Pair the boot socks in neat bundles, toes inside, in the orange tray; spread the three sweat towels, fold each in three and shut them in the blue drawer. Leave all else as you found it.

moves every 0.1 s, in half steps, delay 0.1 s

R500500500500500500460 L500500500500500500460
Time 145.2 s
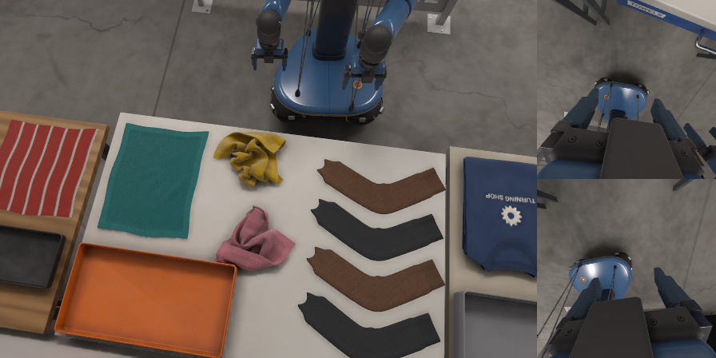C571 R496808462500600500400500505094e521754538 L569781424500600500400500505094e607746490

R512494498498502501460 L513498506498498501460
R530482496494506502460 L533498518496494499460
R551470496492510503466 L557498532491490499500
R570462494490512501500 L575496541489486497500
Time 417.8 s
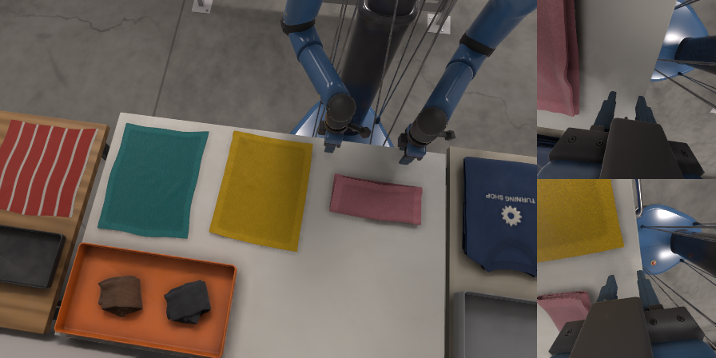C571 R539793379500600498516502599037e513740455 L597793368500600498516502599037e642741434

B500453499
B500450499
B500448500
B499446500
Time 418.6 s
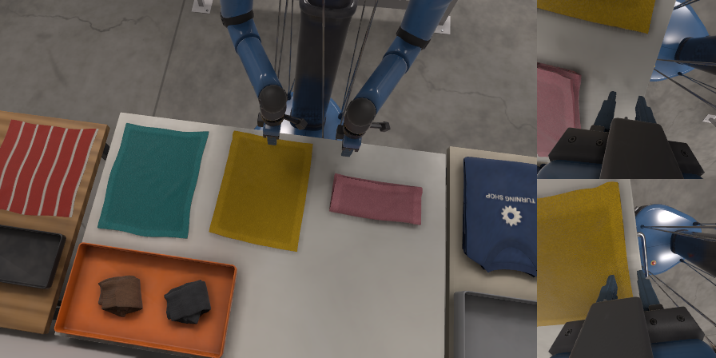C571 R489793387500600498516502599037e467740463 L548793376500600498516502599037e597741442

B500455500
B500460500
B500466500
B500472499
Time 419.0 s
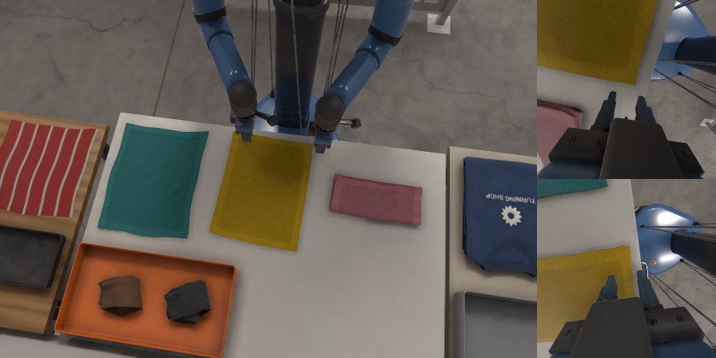C571 R474793390500600498516502599037e449740466 L532793378500600498516502599037e578741445

B500479500
B500487500
hold
hold
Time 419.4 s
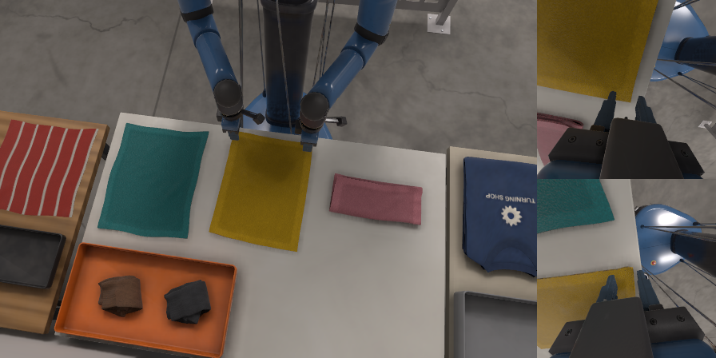C571 R468793391500600498516502599037e442740467 L526793379500600498516502599037e572741445

hold
hold
hold
hold
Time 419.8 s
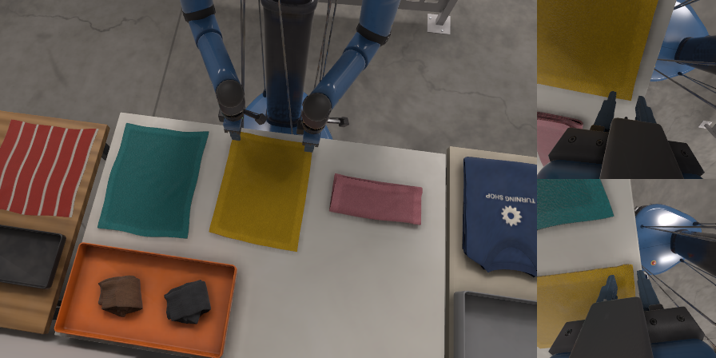C571 R469793391500600498516502599037e443740467 L527793379500600498516502599037e573741445

hold
hold
hold
hold
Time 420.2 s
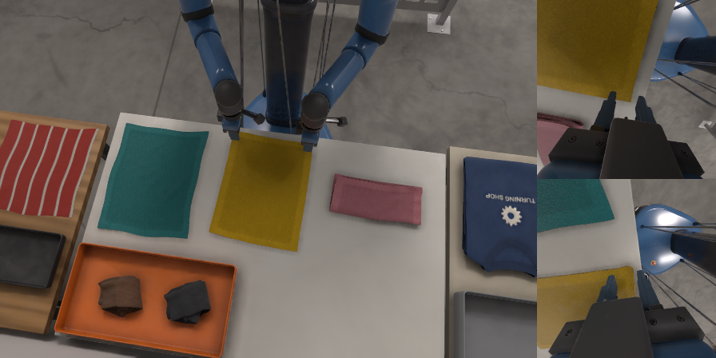C571 R468793391500600498516502599037e443740467 L526793379500600498516502599037e572741446

R500508500 L500508500
R498516501 L500516500
R496520501 L500520500
R498520501500498500500 L501520498499500502500
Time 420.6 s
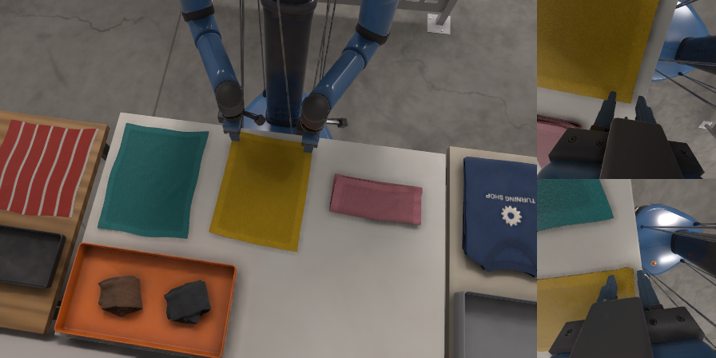C571 R468796391500600498516502599037e443740468 L527796379500600498516502599037e572741446

R500516500 L502516499
R502510499 L500510500500500500500
R500508500 L500508500
R500506500 L500506500
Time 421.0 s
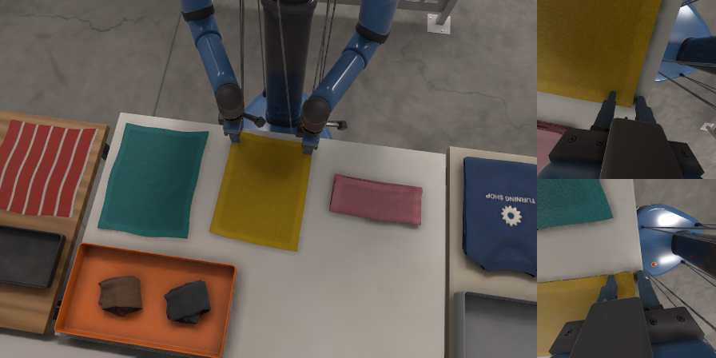C571 R468799391500600498515502599037e443740468 L527799379499600498516502599037e572740446

R500506500 L500506500
hold
L500504500
hold
R500506500500500500494 L500504500502500499494
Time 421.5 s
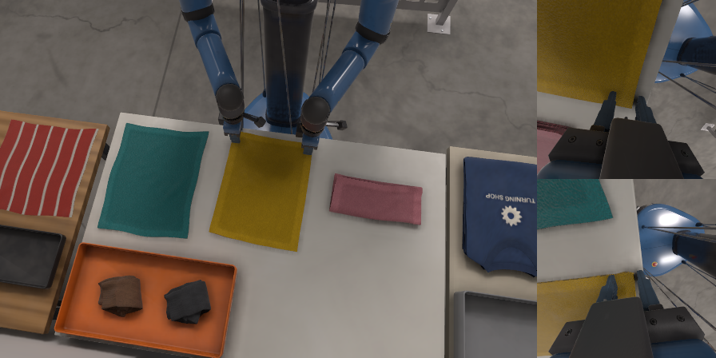C571 R468799391500600497516503599037e443740468 L527799379499600497516503599037e573740446

R499506498 L499504498
R499504496 L499504496
R498504492 L498504492
R497504490502500501494 L499504488500500500500
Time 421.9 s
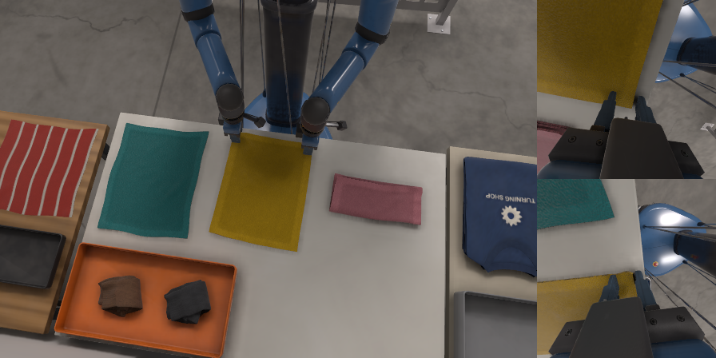C571 R468799390500600497516503599031e443740467 L527799378499600497516503599030e572741445

R497504488 L499504488500500500494
R497504490502500499494 L499504490
R497504490 L499504490502500499494
R497504490502500499494 L497504490
